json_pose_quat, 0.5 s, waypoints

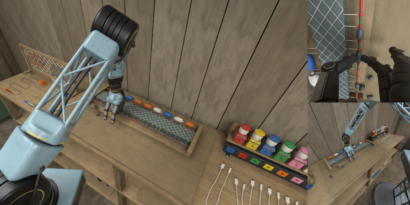R 718 -134 79, 3 -2 -100, -87 49 -4, 9, tips 0 -17 174, 30 95 176, 0 15 177, -30 94 176. Base. Camera -111 -324 878, 76 -4 -65, 1 -100 7
{"arm": {"position": [0.718, -0.134, 0.079], "rotation": [0.007, -0.503, 0.864, -0.018], "gripper": 0.009, "thumb": [0.000, -0.017, 0.174], "index": [0.030, 0.095, 0.176], "middle": [0.000, 0.015, 0.177], "ring": [-0.030, 0.094, 0.176]}, "base": [0.000, 0.000, 0.000]}

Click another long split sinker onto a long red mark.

{"arm": {"position": [0.717, -0.133, 0.080], "rotation": [0.007, -0.504, 0.864, -0.017], "gripper": 0.000, "thumb": [0.000, -0.009, 0.171], "middle": [0.000, 0.001, 0.172], "ring": [-0.030, 0.095, 0.176]}}
